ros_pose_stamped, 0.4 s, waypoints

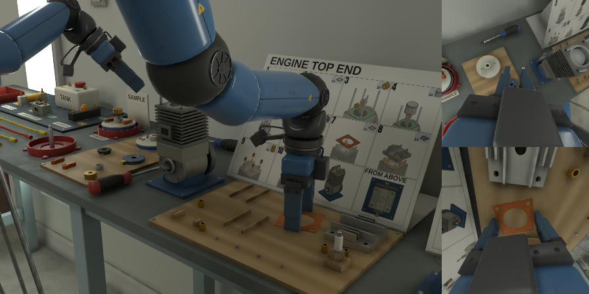R 545 -180 12, 0 0 -100, -96 -29 0, 78. L 578 295 190, 54 -40 -74, -60 -80 0, 24. Base. Camera -175 -603 415, 72 61 -31, 65 -76 0
right_pose: {position: {x: 0.5449, y: -0.1798, z: 0.0120}, orientation: {x: -0.803, y: 0.596, z: 0.000, w: 0.000}}
right_gripper: {position: 0.0778}
left_pose: {position: {x: 0.5780, y: 0.2952, z: 0.1895}, orientation: {x: 0.886, y: -0.294, z: 0.340, w: 0.112}}
left_gripper: {position: 0.0237}
base: {forward: 0.0000, left: 0.0000, turn_left: 0.000}

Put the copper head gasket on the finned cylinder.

right_pose: {position: {x: 0.5449, y: -0.1798, z: 0.0200}, orientation: {x: -0.801, y: 0.599, z: 0.001, w: 0.000}}
right_gripper: {position: 0.0748}
left_pose: {position: {x: 0.5777, y: 0.2958, z: 0.1892}, orientation: {x: 0.888, y: -0.290, z: 0.341, w: 0.110}}
base: {forward: -0.0004, left: 0.0000, turn_left: 0.000}
